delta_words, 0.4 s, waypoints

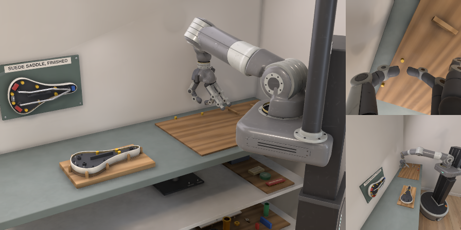R 140 732 2000, 0 100 0, 82 0 -57, 16, tips 0 -21 158, 30 122 159, 0 18 160, -30 122 159. Base. Camera 803, 0 37 93, 100 1 0

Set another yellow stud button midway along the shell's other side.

R left 3 down 50 away 1 tipaway 0t500500500i500504496m500500500r500503497 B500500500
